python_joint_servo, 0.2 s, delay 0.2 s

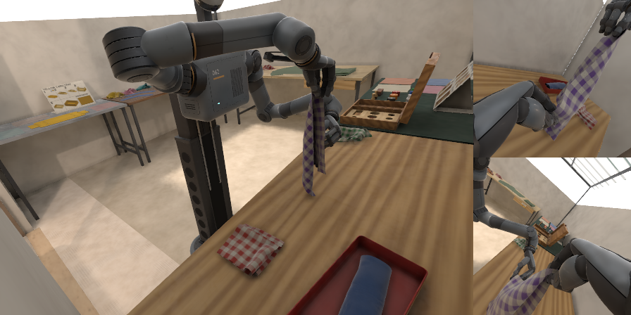R joints 93 77 -73 121 132 -41 -29, 486 -12 1191, 3 28 -96, 12 95 28, 0, tips 14 41 123, 24 49 125, 6 51 126, -13 48 121. L joints -3 21 -1 120 82 -75 17, 455 95 977, -35 -82 -44, -92 40 0, 0, tips 16 -43 124, 24 -53 125, 6 -48 125, -13 -48 121. Torso joints 706. Base. Camera 749 -716 1379, -58 66 -47, 78 61 -11
right.servo_j([1.624, 1.348, -1.268, 2.116, 2.309, -0.722, -0.502])
right.gripper.move(0.000)
right.move_thumb(0.014, 0.041, 0.123)
right.move_index(0.024, 0.049, 0.125)
right.move_middle(0.006, 0.051, 0.126)
right.move_ring(-0.013, 0.048, 0.121)
left.servo_j([-0.047, 0.375, -0.021, 2.089, 1.430, -1.308, 0.305])
left.gripper.move(0.000)
left.move_thumb(0.016, -0.043, 0.124)
left.move_index(0.024, -0.053, 0.125)
left.move_middle(0.006, -0.048, 0.125)
left.move_ring(-0.013, -0.048, 0.121)
torso.move(0.706)
base.move(0.000, 0.000, 0.000)

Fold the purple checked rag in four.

right.servo_j([1.764, 1.446, -1.455, 2.296, 1.927, -0.576, 0.016])
right.move_thumb(0.020, 0.067, 0.111)
right.move_index(0.023, 0.034, 0.118)
right.move_middle(0.006, 0.041, 0.120)
right.move_ring(-0.012, 0.048, 0.121)
left.servo_j([-0.035, 0.462, -0.006, 2.210, 1.297, -1.322, 0.399])
left.move_thumb(0.020, -0.070, 0.111)
left.move_index(0.023, -0.037, 0.117)
left.move_middle(0.006, -0.040, 0.120)
